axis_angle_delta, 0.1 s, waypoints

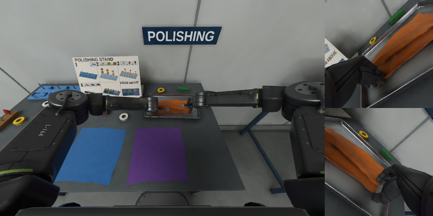R 584 -171 47, 0 0 -100, 100 -4 0, 31, tips 13 18 104, 18 61 105, 3 61 105, -10 61 102, -23 63 91. L 584 43 19, 0 0 -100, -100 -5 0, 0, tips 13 -36 106, 18 -45 106, 3 -41 106, -11 -38 102, -24 -40 91. Base. Head 0 48. Camera 134 -1 565, 67 0 -75, 0 -100 0

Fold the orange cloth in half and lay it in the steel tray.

right position: 0.0 0.0 0.0; gripper: 3.0; thumb: 0.0 0.0 0.0; index: 0.0 -0.1 0.0; middle: 0.0 0.0 0.0; ring: 0.0 0.0 0.0; little: 0.0 0.0 0.0
left position: 0.0 0.0 0.2; gripper: 0.0; thumb: 0.1 -1.5 -0.6; index: -0.1 1.0 -0.3; middle: 0.1 0.5 -0.3; ring: 0.0 0.0 0.0; little: 0.0 0.0 0.0
base: 0.0 -0.1 0.0
head: -0.5 -0.1
